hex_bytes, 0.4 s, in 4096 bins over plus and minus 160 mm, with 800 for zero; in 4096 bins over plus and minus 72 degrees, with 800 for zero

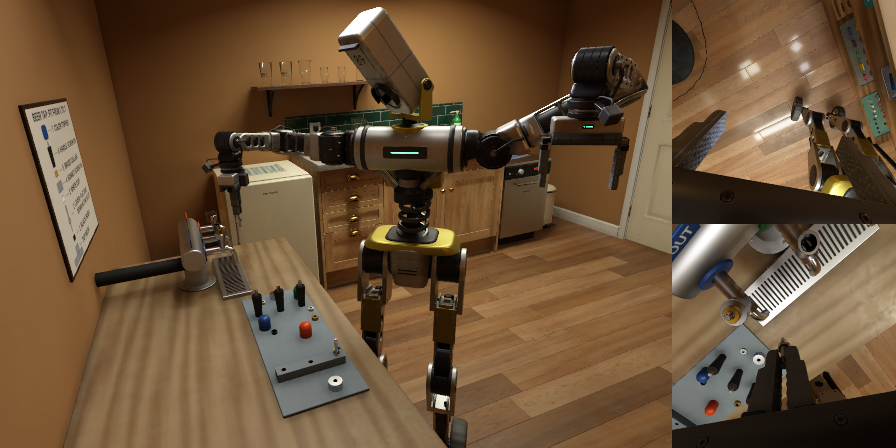R -323 382 1227, 1 100 -1, 11 1 99, 7. L 453 219 784, 0 100 0, -94 0 33, 110. Base. Camera 641, -2 34 94, 100 5 0

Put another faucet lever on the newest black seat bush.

BC9A0E73D7FB8027F3FEF800800800800800800000800800800
